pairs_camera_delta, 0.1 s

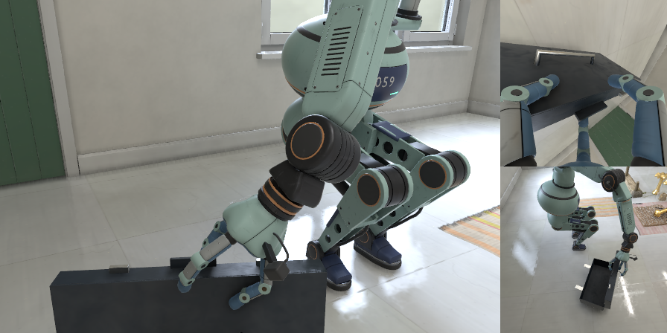R -59 165 580, -61 74 29, -77 -63 -1, 83, tips 0 -50 147, 43 25 146, -42 24 146. Camera 677, 0 -94 -34

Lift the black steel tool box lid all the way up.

position x=+4 y=+8 z=-22 rotation rx=+3.5 ry=-1.7 rz=-2.7 grip=+1 thumb thumb_x=+0 thumb_y=+0 thumb_z=+0 index index_x=+0 index_y=+0 index_z=+0 middle middle_x=+0 middle_y=+0 middle_z=+0
